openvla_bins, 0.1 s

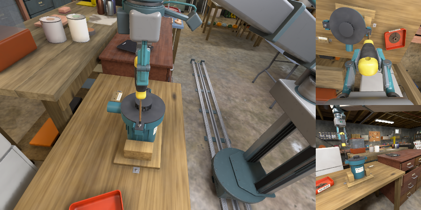R -37 -73 355, -11 72 68, 13 69 -71, 34. Base. Camera 607, 11 -72 -69

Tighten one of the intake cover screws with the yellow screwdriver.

127 128 128 133 97 98 0 128 128 128
